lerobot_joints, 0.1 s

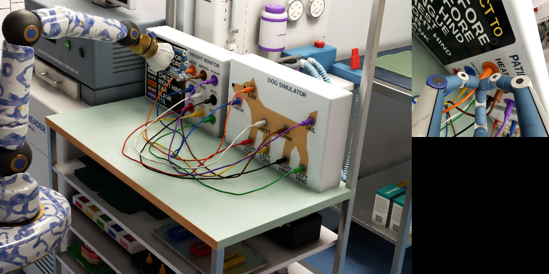R joints -4 3 2 103 -13 20 75, 637 35 178, 81 0 -59, 29 -87 40, 1, tips 0 -9 133, 4 3 130, -9 6 134. Torso joints 369. Base. Camera -543 -1580 842, 57 72 -40, 80 -60 5
{"j1.pos": -3.7, "j2.pos": 3.2, "j3.pos": 1.6, "j4.pos": 103.5, "j5.pos": -12.7, "j6.pos": 19.7, "j7.pos": 75.2, "grip.pos": 1, "thumb_x.pos": 0.0, "thumb_y.pos": -9.5, "thumb_z.pos": 133.4, "index_x.pos": 4.4, "index_y.pos": 2.9, "index_z.pos": 130.5, "middle_x.pos": -8.7, "middle_y.pos": 5.8, "middle_z.pos": 133.7, "t1.pos": 369.0, "forward.pos": 0.0, "left.pos": 0.0, "turn_left.pos": 0.0}

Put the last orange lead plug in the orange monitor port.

{"j1.pos": -3.5, "j2.pos": 4.2, "j3.pos": 1.6, "j4.pos": 102.4, "j5.pos": -12.2, "j6.pos": 19.6, "j7.pos": 74.7, "grip.pos": 0, "thumb_x.pos": 0.0, "thumb_y.pos": 1.0, "thumb_z.pos": 125.9, "index_x.pos": -5.1, "index_y.pos": -3.1, "index_z.pos": 122.0, "middle_x.pos": 6.3, "middle_y.pos": -3.7, "middle_z.pos": 121.2, "t1.pos": 369.0, "forward.pos": 0.0, "left.pos": 0.0, "turn_left.pos": 0.0}
